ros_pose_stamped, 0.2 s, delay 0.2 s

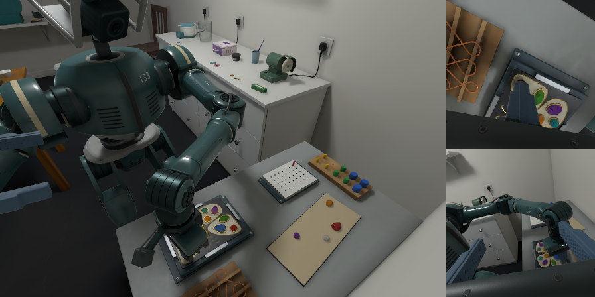R 387 -228 1127, 11 97 -19, 99 -12 -6, 110. L 502 -92 848, 1 0 -100, -100 -6 -1, 0. Base. Camera 727 -182 1339, -57 51 -64, 67 74 0
right_pose: {position: {x: 0.3867, y: -0.2279, z: 1.1270}, orientation: {x: -0.591, y: -0.499, z: -0.461, w: 0.436}}
right_gripper: {position: 0.1100}
left_pose: {position: {x: 0.5018, y: -0.0918, z: 0.8484}, orientation: {x: -0.729, y: 0.685, z: -0.004, w: 0.006}}
left_gripper: {position: 0.0000}
base: {forward: 0.0000, left: 0.0000, turn_left: 0.000}

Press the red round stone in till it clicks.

right_pose: {position: {x: 0.3887, y: -0.2284, z: 1.1266}, orientation: {x: -0.591, y: -0.498, z: -0.460, w: 0.437}}
left_pose: {position: {x: 0.4958, y: -0.0765, z: 0.8581}, orientation: {x: -0.732, y: 0.682, z: -0.002, w: 0.005}}
base: {forward: -0.0001, left: 0.0000, turn_left: 0.000}
